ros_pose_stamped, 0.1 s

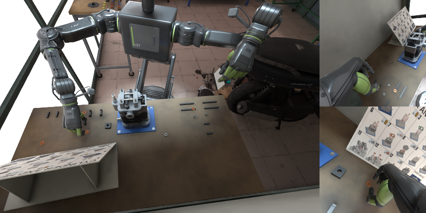R 603 -160 822, -1 6 -100, 94 35 1, 15, tips 17 26 106, 17 68 108, 6 44 74, -10 40 66, -21 39 60. L 353 393 1091, -1 -25 -97, -100 9 -2, 17, tips 15 -24 125, 15 -69 125, 6 -43 75, -10 -40 66, -21 -39 60. Base. Camera 822 246 1498, -54 -10 -83, -24 97 3
right_pose: {position: {x: 0.6030, y: -0.1601, z: 0.8225}, orientation: {x: -0.571, y: -0.821, z: -0.021, w: 0.019}}
right_gripper: {position: 0.0148}
right_thumb: {thumb_x: 0.0168, thumb_y: 0.0261, thumb_z: 0.1063}
right_index: {index_x: 0.0172, index_y: 0.0682, index_z: 0.1077}
right_middle: {middle_x: 0.0063, middle_y: 0.0436, middle_z: 0.0743}
right_ring: {ring_x: -0.0096, ring_y: 0.0403, ring_z: 0.0662}
right_little: {little_x: -0.0214, little_y: 0.0391, little_z: 0.0596}
left_pose: {position: {x: 0.3526, y: 0.3929, z: 1.0911}, orientation: {x: 0.669, y: -0.732, z: 0.091, w: 0.089}}
left_gripper: {position: 0.0171}
left_thumb: {thumb_x: 0.0148, thumb_y: -0.0242, thumb_z: 0.1248}
left_index: {index_x: 0.0150, index_y: -0.0693, index_z: 0.1250}
left_middle: {middle_x: 0.0062, middle_y: -0.0434, middle_z: 0.0746}
left_ring: {ring_x: -0.0099, ring_y: -0.0404, ring_z: 0.0660}
left_little: {little_x: -0.0213, little_y: -0.0389, little_z: 0.0595}
base: {forward: 0.0000, left: 0.0000, turn_left: 0.000}

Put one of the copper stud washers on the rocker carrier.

right_pose: {position: {x: 0.6048, y: -0.1596, z: 0.8194}, orientation: {x: -0.571, y: -0.821, z: -0.021, w: 0.019}}
right_gripper: {position: 0.0146}
right_thumb: {thumb_x: 0.0167, thumb_y: 0.0257, thumb_z: 0.1066}
right_index: {index_x: 0.0166, index_y: 0.0676, index_z: 0.1076}
right_middle: {middle_x: 0.0062, middle_y: 0.0437, middle_z: 0.0740}
right_ring: {ring_x: -0.0097, ring_y: 0.0403, ring_z: 0.0663}
right_little: {little_x: -0.0212, little_y: 0.0392, little_z: 0.0601}
left_pose: {position: {x: 0.3528, y: 0.3928, z: 1.0911}, orientation: {x: 0.669, y: -0.732, z: 0.091, w: 0.089}}
left_gripper: {position: 0.0172}
left_thumb: {thumb_x: 0.0144, thumb_y: -0.0247, thumb_z: 0.1240}
left_index: {index_x: 0.0148, index_y: -0.0695, index_z: 0.1250}
left_middle: {middle_x: 0.0061, middle_y: -0.0434, middle_z: 0.0747}
left_ring: {ring_x: -0.0100, ring_y: -0.0404, ring_z: 0.0659}
left_little: {little_x: -0.0215, little_y: -0.0393, little_z: 0.0593}
